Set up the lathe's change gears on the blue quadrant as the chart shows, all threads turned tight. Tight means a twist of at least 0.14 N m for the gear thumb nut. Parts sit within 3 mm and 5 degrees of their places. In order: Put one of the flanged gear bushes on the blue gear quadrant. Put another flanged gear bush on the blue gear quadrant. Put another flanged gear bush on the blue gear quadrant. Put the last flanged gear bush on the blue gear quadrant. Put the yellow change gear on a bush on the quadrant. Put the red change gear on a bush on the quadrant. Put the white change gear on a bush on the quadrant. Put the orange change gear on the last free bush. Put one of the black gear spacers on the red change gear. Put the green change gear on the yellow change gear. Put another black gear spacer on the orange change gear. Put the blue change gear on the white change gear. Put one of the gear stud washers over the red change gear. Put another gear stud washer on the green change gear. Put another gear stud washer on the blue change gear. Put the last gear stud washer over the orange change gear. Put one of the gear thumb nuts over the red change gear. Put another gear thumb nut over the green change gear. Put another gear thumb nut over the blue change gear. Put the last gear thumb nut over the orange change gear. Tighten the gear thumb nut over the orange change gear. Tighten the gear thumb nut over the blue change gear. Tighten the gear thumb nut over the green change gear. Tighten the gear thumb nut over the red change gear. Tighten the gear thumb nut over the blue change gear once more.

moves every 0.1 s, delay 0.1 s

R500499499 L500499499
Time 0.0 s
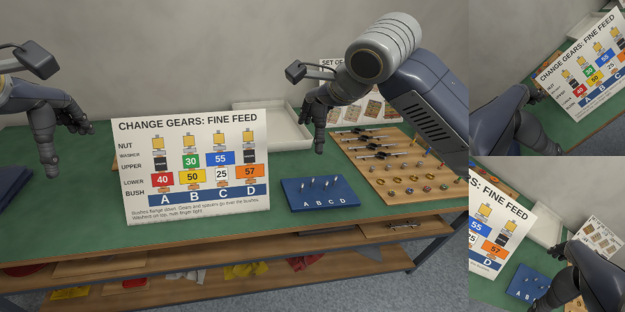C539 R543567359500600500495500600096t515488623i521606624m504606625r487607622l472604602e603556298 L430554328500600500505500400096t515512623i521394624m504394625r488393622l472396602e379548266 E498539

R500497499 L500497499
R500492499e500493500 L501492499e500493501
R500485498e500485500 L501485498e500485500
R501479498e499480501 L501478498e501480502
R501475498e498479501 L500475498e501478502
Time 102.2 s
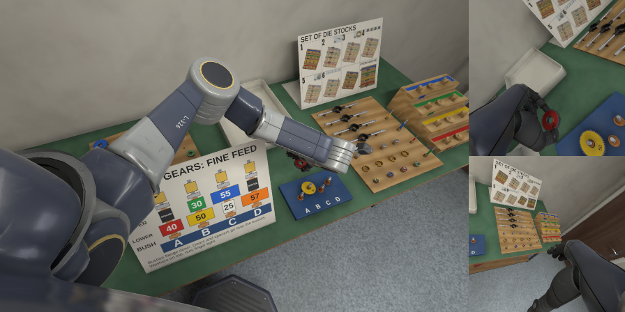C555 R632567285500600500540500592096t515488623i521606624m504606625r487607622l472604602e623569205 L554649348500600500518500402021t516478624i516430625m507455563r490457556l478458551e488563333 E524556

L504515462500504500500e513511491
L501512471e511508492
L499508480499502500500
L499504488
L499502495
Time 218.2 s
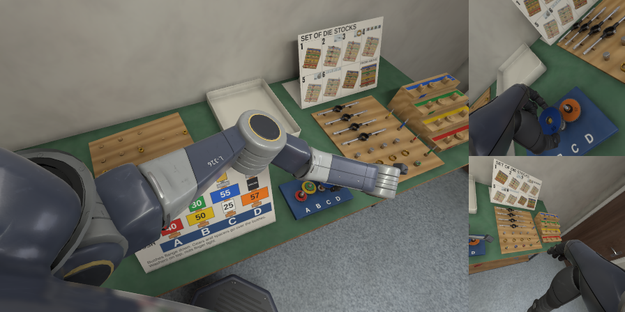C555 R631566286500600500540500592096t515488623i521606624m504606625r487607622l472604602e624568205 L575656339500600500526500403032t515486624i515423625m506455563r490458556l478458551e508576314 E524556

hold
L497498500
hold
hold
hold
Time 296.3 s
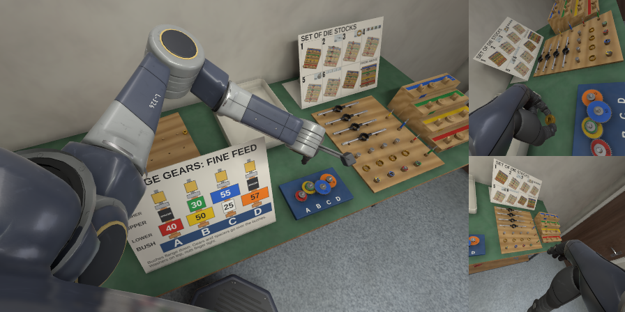C555 R632566285500600500540500592096t515488623i521606624m504606625r487607622l472604602e624568205 L557643349500600500449500414006t515468624i516439625m507455563r490458556l478458551e473553339 E524556

L497521463500488500500e520521492
L495517472500491500500e515517493
L496512480500494500500e512512494
L497507487500496500500e508506496
hold
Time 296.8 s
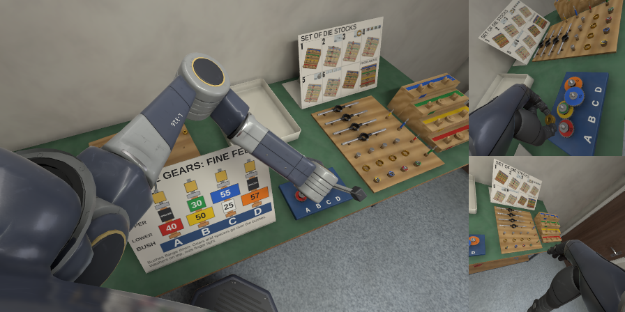C555 R632566286500600500540500592096t515488623i521606624m504606625r487607622l472604602e624568205 L556653333500600500465500406006t515468624i516439625m507455563r490458556l478458551e483562335 E524556

L498500498
hold
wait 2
L499506499
L499512498
L499513498
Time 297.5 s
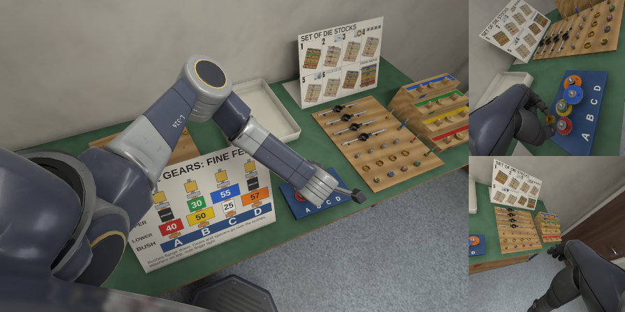C555 R632566286500600500540500592096t515488623i521606624m504606625r487607622l472604602e624568205 L556654332500600500466500406006t515468624i516439625m507455563r490458556l478458551e484564334 E524556

L499510500
L499509500
L499508500
L499507499
L499506499
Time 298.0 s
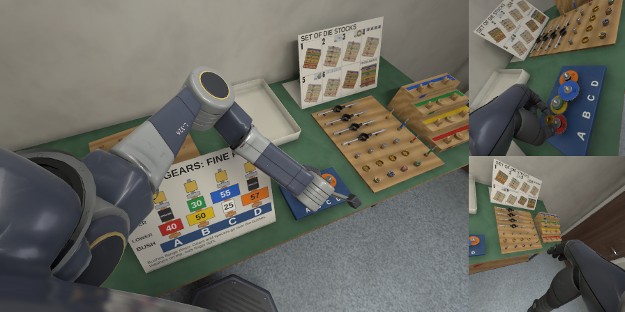C555 R632566286500600500540500592096t515488623i521606624m504606625r487607622l472604602e624568205 L556660332500600500466500406006t515468624i516439625m507455563r490458556l478458551e485568333 E524556

L499504500e502500499
L499503500
L499501499
hold
Lt503488496i501511497r500499499
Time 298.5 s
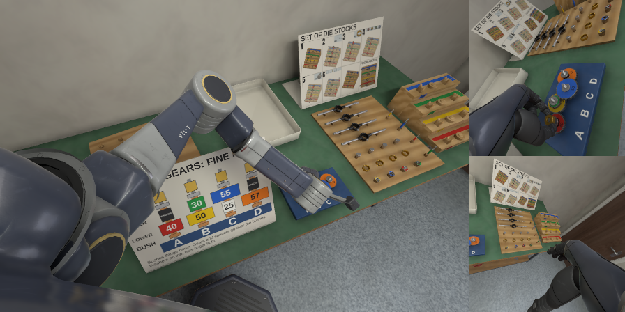C555 R632566286500600500540500592096t515488623i521606624m504606625r487607622l472604602e624568205 L556663332500600500466500406007t515468624i516439625m507455563r490458556l478458551e486569333 E524556

hold
Lt502491498i501508498
Lt501497499i501503499r500501500
Lt500501500i500500499
Lt500502500i500498500
Lt500503500i500497500
Lt500503500i500497500
Lt500503500m500500502r500500502l500501501
Lm500501506r500501504l500500503
L498498500i500499500m500502507r500501507l500501503
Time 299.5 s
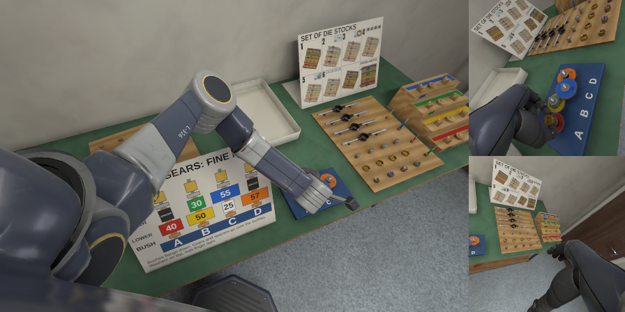C555 R632566286500600500540500592096t515488623i521606624m504606625r487607622l472604602e624568205 L556663332500600500466500406013t515473624i515434625m507455563r490458556l478459551e486569333 E524556

L498493500m500502505l501503504
L499485501m500501503r500501504l501502504
L500477509m500500502r500500502l501501503
L500470518m500500502r500500502e493479507
L498466529500499500500l500500502e487474509
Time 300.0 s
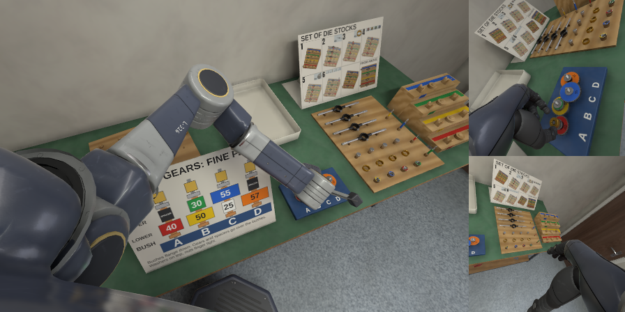C555 R632566286500600500540500592096t515488623i521606624m504606625r487607622l472604602e624568205 L556657334500600500466500406013t515474624i515433625m507458571r490460564l479461557e484566334 E524556

L496465536m500499502r500500501e482477509
L492466542e480479508
L488469544e478478508
L483473544m499499501e476481506
L478477544e474485505
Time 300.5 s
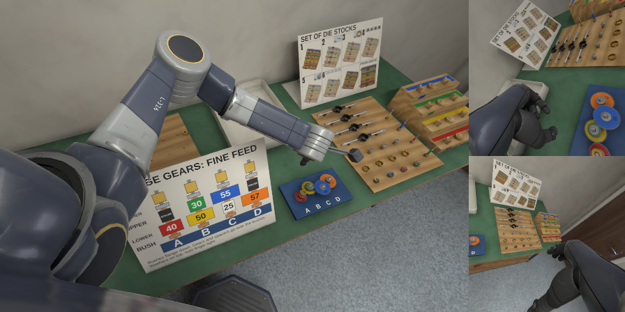C555 R632566286500600500540500592096t515488623i521606624m504606625r487607622l472604602e624568205 L554639354500600500467500406014t515474624i515433625m507457573r490460566l479461559e474553339 E524556

L474480544
L469485542
L464490539e469494502
L460494537500501499500e467494500
L456499534e468499499
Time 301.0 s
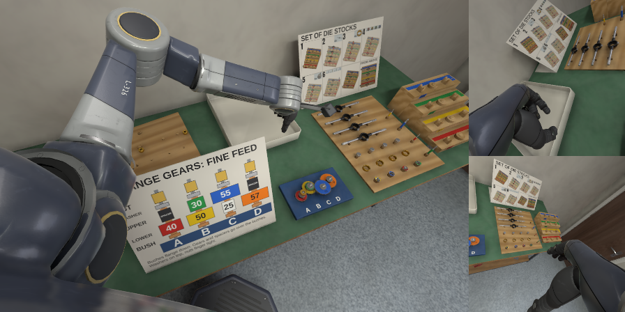C555 R632567285500600500540500592096t515488623i521606624m504606625r487607622l472604602e624569205 L539630377500600500467500406014t515474624i516433625m506456574r490460566l479461559e458547340 E524556

L454504530500501500500e467502497
L453506526e468504496
L451510523500501500500e470505495
L450513519e471507494
L450515517e471508492
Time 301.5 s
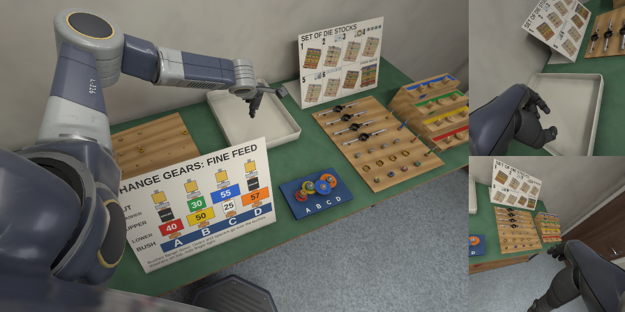C555 R632566285500600500540500592096t515488623i521606624m504606625r487607622l472604602e624568205 L514632393500600500465500406014t515474624i516433625m506456574r490460566l479461559e440547338 E524556

L450518514e474510492
L450519512e475511491
L450520510500499500500e476513490
L450522507500498500500e479512490
L451523506500497500500e480514489
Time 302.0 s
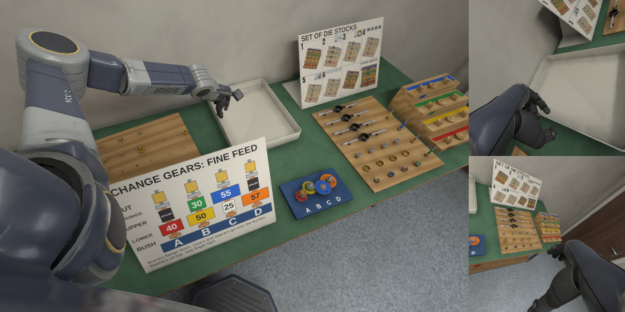C555 R632566285500600500540500592096t515488623i521606624m504606625r487607622l472604602e624568205 L487642401500600500465500406014t515474624i516433625m506456574r490460566l479461559e425552333 E524556

L451523505500497500500e482515489
L452524503500496500500
L453524502501495500500e481524484
L459522500500495500500e484525485
L467517500500496500500e490518489
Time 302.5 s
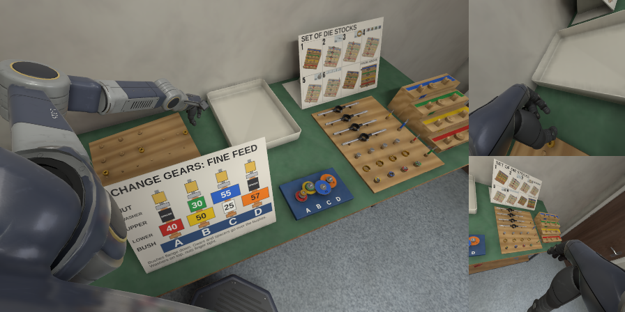C555 R632566285500600500540500592096t515488623i521606624m504606625r487607622l472604602e624569205 L461656404500600500471500404014t515474624i516433625m506456574r490460566l479461559e414561326 E524556

L476512500500496500500e495510493
L484509499e498506496
L492504499e500503499
L497501499501499500500e501501501
Le501500501
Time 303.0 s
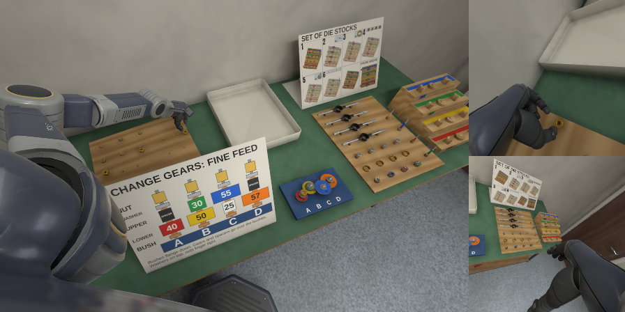C555 R632566286500600500540500592096t515488623i521606624m504606625r487607622l472604602e624568205 L449662404501600499477500403014t515474624i516433625m506456574r490460566l479461559e411567322 E524556

hold
L500500499t500502500i499498500
L500505499
L501511499
L501515499
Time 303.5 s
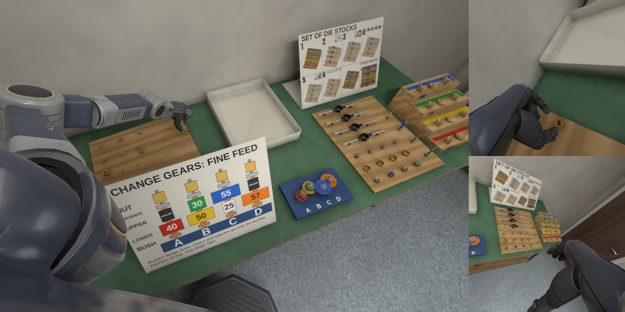C555 R632566286500600500540500592096t515488623i521606624m504606625r487607622l472604602e624568205 L449663404500600500477500403016t514475624i515431625m506456574r490460566l479461559e411568323 E524556

L500515500500500501500
L500513499
L500510499
L499508498
L499505499
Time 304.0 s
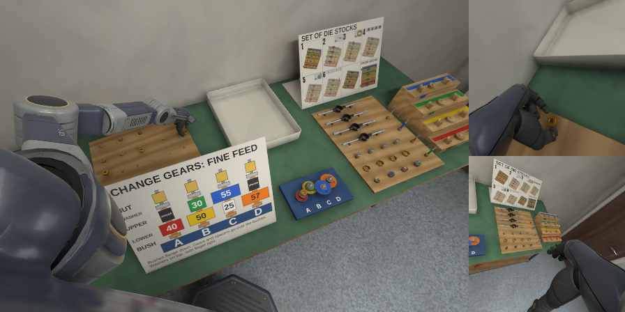C555 R632566286500600500540500592096t515488623i521606624m504606625r487607622l472604602e624568205 L449671404500600500477500403017t514476624i515431625m506456574r490460566l479461559e414574323 E524556

hold
L500500499
hold
hold
Lt501495500i500504500
hold
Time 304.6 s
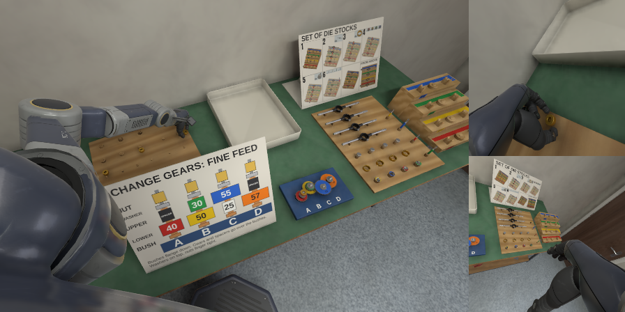C555 R632566286500600500540500592096t515488623i521606624m504606625r487607622l472604602e624568205 L449673404500600500477500403017t514475624i515431625m506456574r490460566l479461559e414575323 E524556

Lt500495500i500505500
Lt500496500i500505500
Lt500497500i500505500
Lt500497500i500505500
Lt500498499i500503499
Lt500493498i501507498m500500498r500500498l500499499
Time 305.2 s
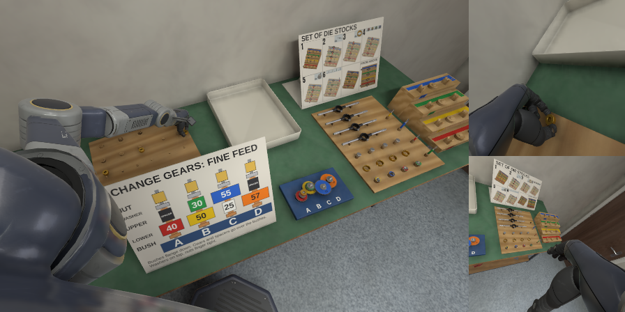C555 R632566286500600500540500592096t515488623i521606624m504606625r487607622l472604602e624568205 L449672404500600500477500403008t515469624i515437626m506456574r490460566l479461559e414575323 E524556

Lt501489496i502511496m500500497r500500497l501500497
Lt501489497i502510497m500500497l501500497
L500495499t501489497i502511497m500500497r500500497l501500497
L500489499m500500497r500500497
L500479499m500500497l500500498e494484501
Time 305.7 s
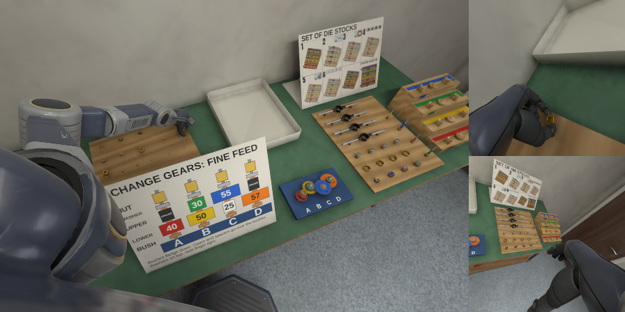C555 R632566286500600500540500592096t515488623i521606624m504606625r487607622l472604602e624568205 L449672404500600500477500403006t515468624i516439625m506456571r491460562l479461556e414575323 E524556

L501469499m500500497r499500497l500500498e491477500
L510463500500501500500e494474502
L525461502m500500497r500499497l500499498e502474507
L537463503500502500500e512476514
L545469503t502489497m500500497e518482516
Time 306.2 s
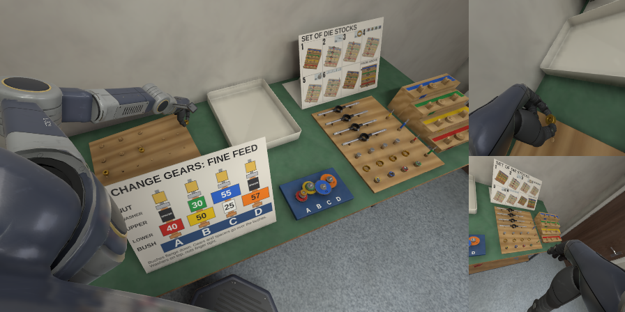C555 R632566286500600500540500592096t515488623i521606624m504606625r487607622l472604602e625568205 L454656405500600500477500403006t515469624i516439626m506456566r490460558l479460553e412563324 E524556

L549475502500501500500r499499499l500499499e522487516
L551478499500501499500e525488516
L550480496500501499500m500499499r500499499l500499499
L551483493500501500500
L551485491e529495513
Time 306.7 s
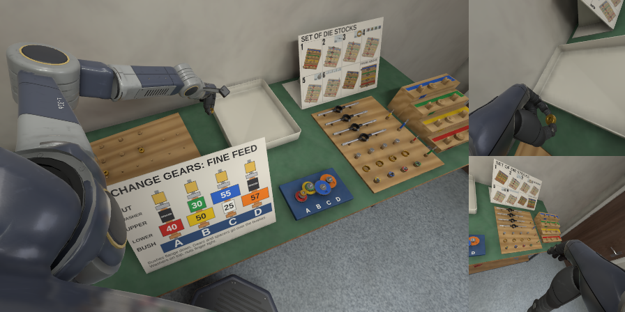C555 R632567285500600500540500592096t515488623i521606624m504606625r487607622l472604602e624569205 L481643406500600500474500403006t516469624i516439626m506456563r490458556l478459551e422555332 E524556

L551486489e532493513
L551489486e533495511
L550490482500499500500e533497510
L549492479e533499508
L547494476e534501507
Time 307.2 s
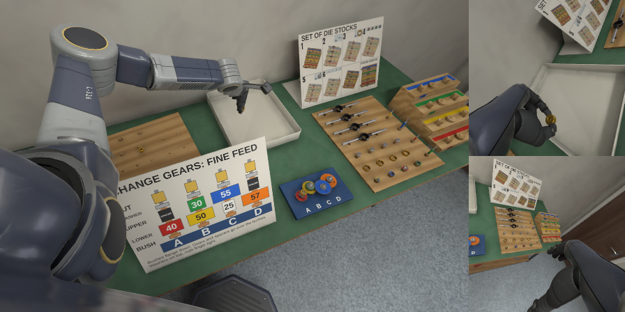C555 R632566285500600500540500592096t515488623i521606624m504606625r487607622l472604602e624568205 L509635399500600500474500403007t516469624i516439626m506455563r490458556l478459551e439551338 E524556

L546497472500499500500e534501505
L544499469e535501504
L542501466e534505501
L539504464e534505500
Re500500502 L537507462e533506498
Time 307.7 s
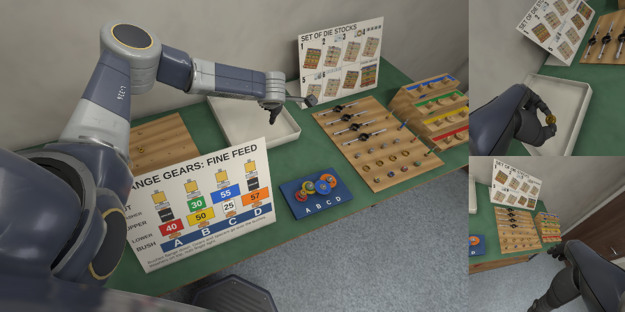C555 R632566285500600500540500592096t515488623i521606624m504606625r487607622l472604602e624568205 L534634384500600500476500403007t516468624i516439626m506455563r490458556l478459551e457552341 E524556

L534509460e532507496
L531512458500502500500e531511495
L527516456500503500500e528513494
L525517456500504499500e529514492
L523519456500504499500e526513491
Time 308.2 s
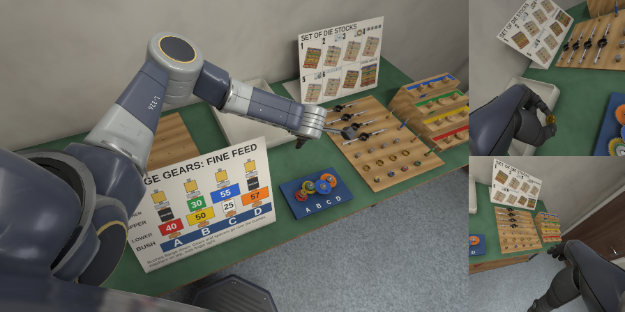C555 R632566285500600500540500592096t515488623i521606624m504606625r487607622l472604602e624568205 L553640362500600500473500404007t516468624i516439626m506455563r490458556l478459551e474556339 E524556

L518521459500505500500e526514490
L513520465500505500500
L509515475500504500500
L505512482500503500500
L502507489500502500500
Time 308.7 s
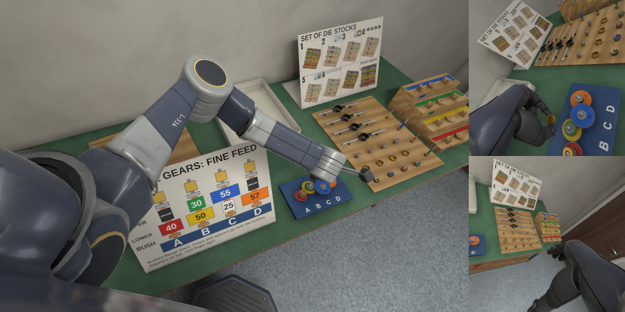C555 R632566286500600500540500592096t515488623i521606624m504606625r487607622l472604602e624569206 L563651343500600500466500406007t516468624i516439626m506455563r490458556l478459551e485564334 E524556

hold
hold
hold
hold
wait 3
L498505500
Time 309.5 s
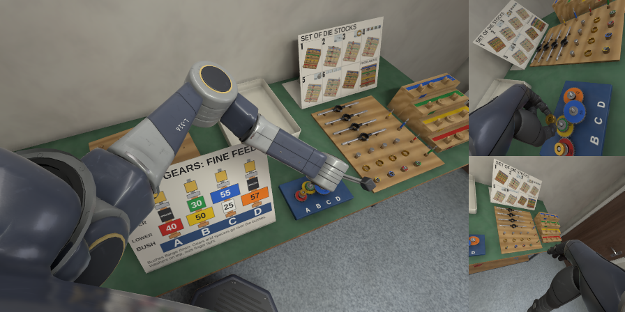C555 R632566286500600500540500592096t515488623i521606624m504606625r487607622l472604602e624569205 L564653340500600500464500407007t516468624i516439626m506455563r490458556l478459551e486565333 E524556

L497511500
L497513499
L498511499
L499509499e504505497
L499507499e505503497
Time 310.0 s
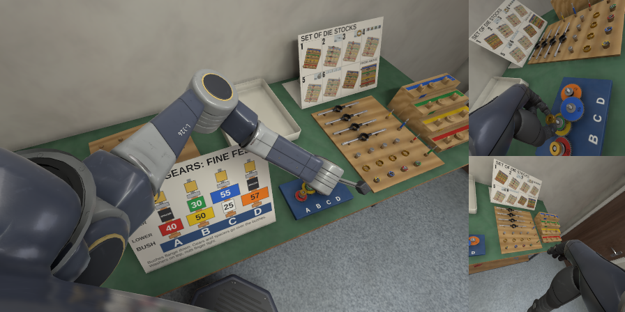C555 R632566286500600500540500592096t515488623i521606624m504606625r487607622l472604602e624569205 L563659340500600500464500407007t516468624i516439626m506455563r490458556l478459551e487568332 E524556

L499506500
L499506500
L499505499
L498503499
hold
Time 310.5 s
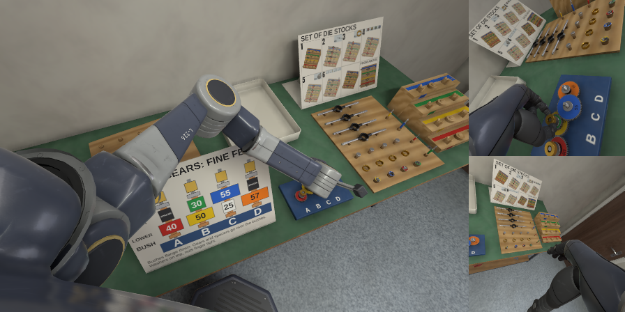C555 R632566286500600500540500592096t515488623i521606624m504606625r487607622l472604602e624569205 L564662340500600500464500407007t516469624i516439626m506455563r490458556l478459551e488570331 E524556

hold
L499500499t501492498i501508497r500499500
Lt500497499i500503499
Lt500501500i500499500r500501500
Lt500502500i500498500r500501500
Lt500503500i500497500
Lt500504500i500497500
Lt500502500i500497500m500500501
Lm500499503r500502503l501502503
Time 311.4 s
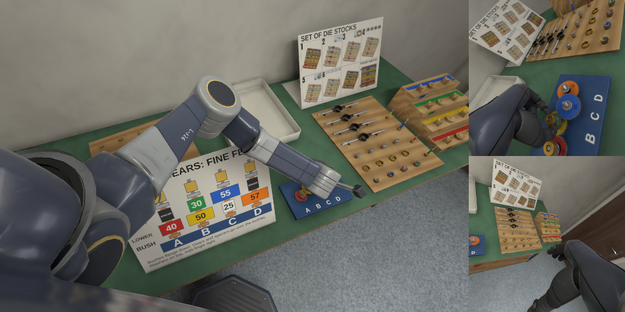C555 R632566286500600500540500592096t515488623i521606624m504606625r487607622l472604602e624569205 L563663340500600500464500407013t515473624i516434626m506455563r490458556l478459551e488571331 E524556

L498498500i499499500m500502507r500501506l500502505
L498492500t500501500m500502508l500501504
L498486501r500500503l500500502
L497479508m500499503r500500502l500500502e495486506
L494473517m500500502r500500502e489481509
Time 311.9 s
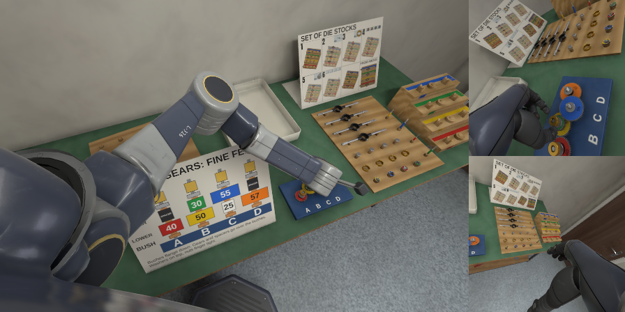C555 R632566286500600500540500592096t515488623i521606624m504606625r487607622l472604602e624569205 L563659341500600500464500407014t515474624i515433626m506457572r491460562l478460556e487569332 E524556

L489469528500501500500m500500502l500500502e480478512
L486469535500502500500m500500502r500500502e475478512
L482470538500503500500l501500502e472480511
L477472539500504500500r500500502e468482510
L473475537499506500500e466480509
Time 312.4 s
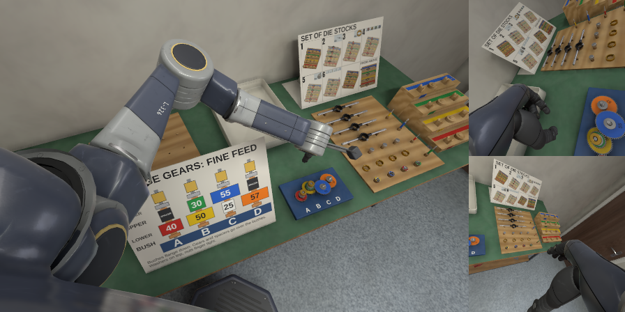C555 R632566286500600500540500592096t515488623i521606624m504606625r487607622l472604602e624568205 L556643358500600500461500408014t515474624i515433626m506457574r491460565l479461559e476558338 E524556

L470477535499507500500e464482506
L465479532500507499500e462485504
L460482528500507499500e458485501
L455487524500508500500e456488498
L452491520500508500500e458490496
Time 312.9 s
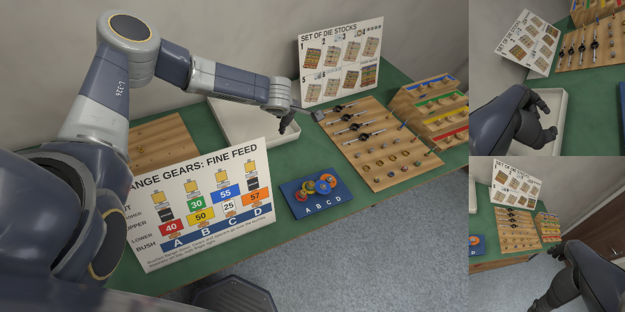C555 R632566285500600500540500592096t515488623i521606624m504606625r487607622l472604602e624568205 L538631376500600500449500414014t515474624i515433626m506457574r491459566l479461559e455547341 E524556

L450494515500507500500e457491493
L448499511500507500500e457493490
L448503507500506500500e460495488
L448504505500505500500e462496486
L448507502500504500500e463499484
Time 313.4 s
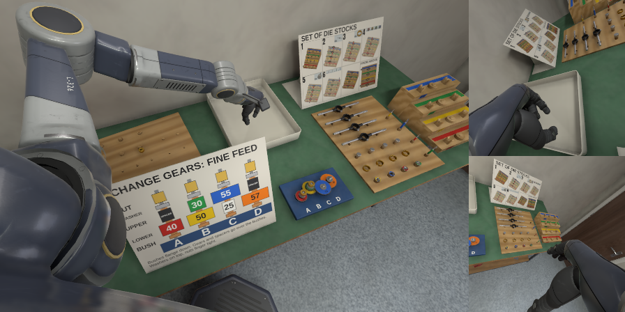C555 R632566285500600500540500592096t515488623i521606624m504606625r487607622l472604602e624569205 L511631383500600500438500421014t515474624i515433626m506457574r491459566l479461559e432543336 E524556

L448509501500503500500e465503483
L449510499500503500500e466505481
L449511498e468508480
L449513498e469510478
L450514498e471515477
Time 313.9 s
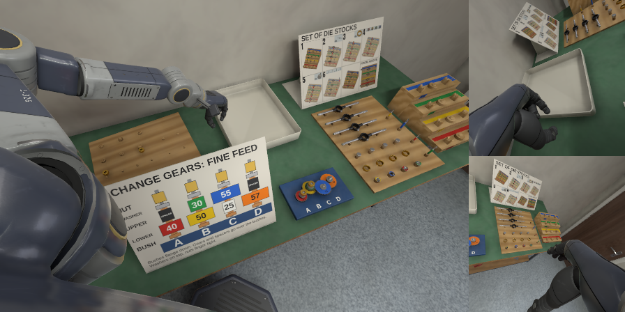C555 R632566286500600500540500592096t515488623i521606624m504606625r487607622l472604602e624569205 L483636383500600500434500425014t515474624i515433626m506457574r491459566l479461559e412545326 E524556

L450514498e471521474
L450514497499499500500e473524472
L450516497e477526472
L451516497500498500500
L451517497500497501500
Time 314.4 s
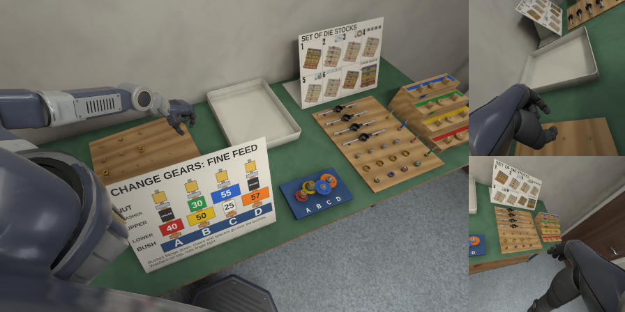C555 R632566286500600500540500592096t515488623i521606624m504606625r487607622l472604602e624569205 L456645382501600499436500423014t515474624i515433626m506457574r491459566l479461559e397556311 E524556

L451517498500497501500
L451517498500496500500e491524475
L451518498501495500500e494521479
L451518499501495500500e497520482
L453518499500495500500
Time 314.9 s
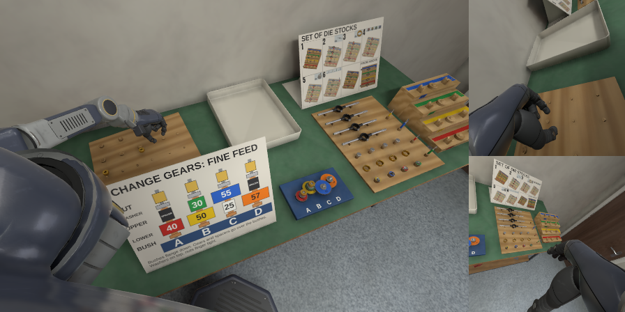C555 R632566286500600500540500592096t515488623i521606624m504606625r487607622l472604602e624569206 L429654382501600500442500419014t515474624i515433626m506457574r491459566l479461559e391569296 E524556

L459515500500495501500
L467513500500496501500
L476509499500497500500
L484506499500498500500
L492502499
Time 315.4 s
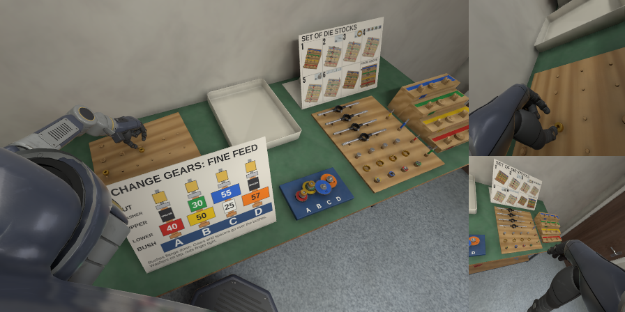C555 R632566286500600500540500592096t515488623i521606624m504606625r487607622l472604602e625569206 L411662382501600500448500414014t515474624i515433626m506457574r491459566l479461559e392578291 E524556

L497500499
hold
hold
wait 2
L501499499
L502499499
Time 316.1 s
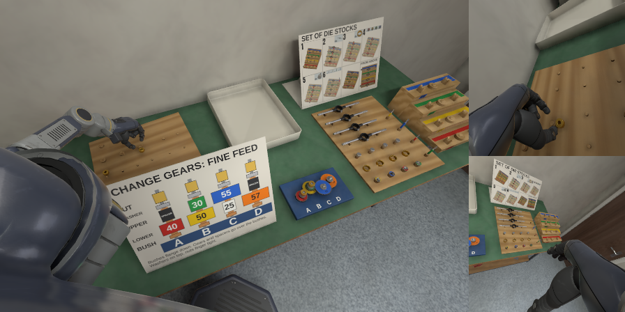C555 R632566286500600500540500592096t515488623i521606624m504606625r487607622l472604602e625569206 L409662382500600500449500414014t515474624i515433626m506457574r491459566l479461559e392579291 E524556

hold
hold
hold
L499506499t500502501i500498500
L499513499500502500500
L500516499500503500500t500501500e507510506
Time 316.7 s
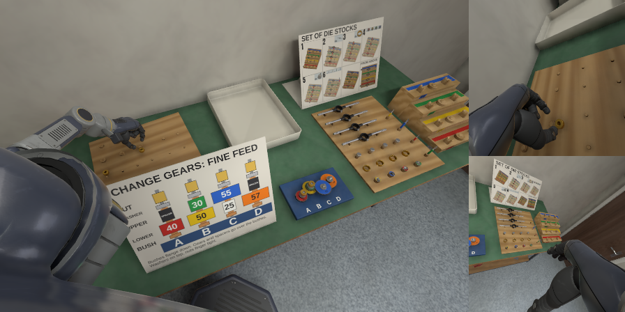C555 R632566286500600500540500592096t515488623i521606624m504606625r487607622l472604602e624569206 L410663382500600500448500414015t515474624i515432626m506457574r491459566l479461559e392580291 E524556

L500515499500503500500
L500513499
L500511499
L499508499
L500504499
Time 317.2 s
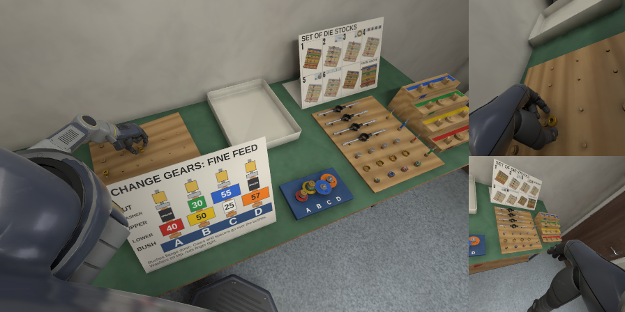C555 R632566286500600500540500592096t515488623i521606624m504606625r487607622l472604602e625569206 L410671382500600500445500416017t515475624i515431626m506456574r491459566l479461559e396585293 E524556

L500501499
hold
L500500499
hold
Lt500496500i500505500
Lt500495500i500506500
Li500506500
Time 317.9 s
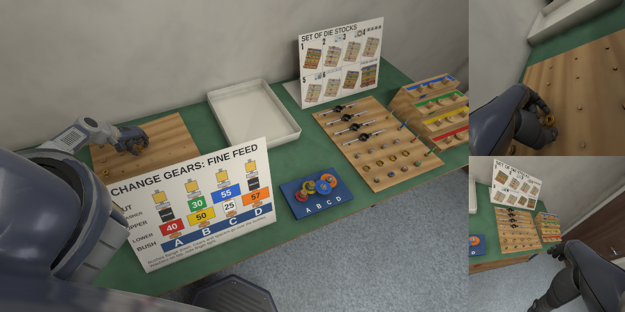C555 R632566286500600500540500592096t515488623i521606624m504606625r487607622l472604602e624569206 L410673382500600500445500416015t515475624i515432626m506456574r491459566l479461559e397586293 E524556

Lt500496500i500506500
Lt500496500i501506500
Lt500501500i500502499
Lt500496499i501506498m500500499r500500499
Lt501491498i502509497m500500497r499500497l500500498
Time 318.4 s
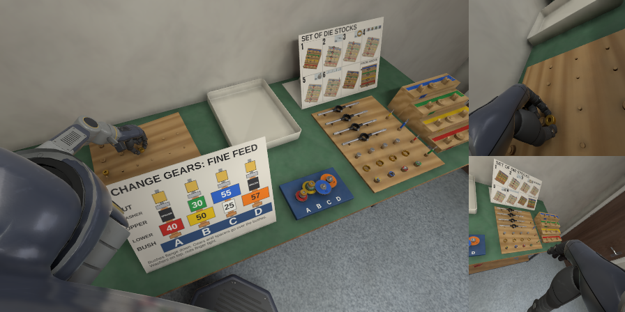C555 R632566286500600500540500592096t515488623i521606624m504606625r487607622l472604602e624569206 L410672382500600500445500416008t515471625i515438626m506456574r491459566l479461559e396586293 E524556

L500498499t501487496i502511496
L500492499m500500497r500500497l501500497
L500485499i501511497m500500497r500500497
L503475499m500500497l501499498
L509468500500502500500t501489497m500500497r500500497l500500498e489477499
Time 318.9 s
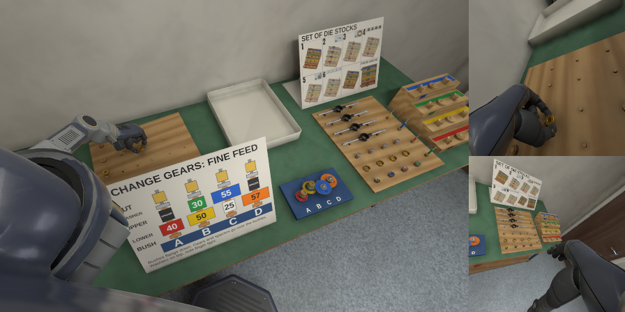C555 R632566286500600500540500592096t515488623i521606624m504606625r487607622l472604602e625569206 L410669382500600500445500416007t515469624i516439625m506456570r490460562l479460556e395585292 E524556

L525468502500504500500e491475505
L540473503500506500500i502513496m500500497r500499497l500500498e496478511
L549477503500507500500e500481515
L551478504500507500500m500500497r500499498l500499498e503481519
L551480503500507499500e505482521
